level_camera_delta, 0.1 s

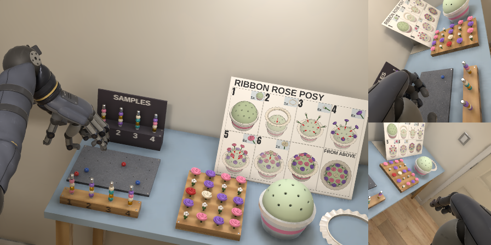R -150 800 1088, 0 100 0, 98 0 17, 96, tips 15 -12 123, 21 106 124, 4 106 125, -13 107 122, -28 104 102. L -155 999 1326, 3 100 1, -90 3 -43, 17, tips 17 -25 107, 17 -70 108, 6 -43 74, -10 -40 66, -21 -40 60. Camera 1162, 6 56 83, 99 -11 0

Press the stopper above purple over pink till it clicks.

R500500500500500500500 L481492508499500503501t500499500i499500500m500500499r500500500l500500500
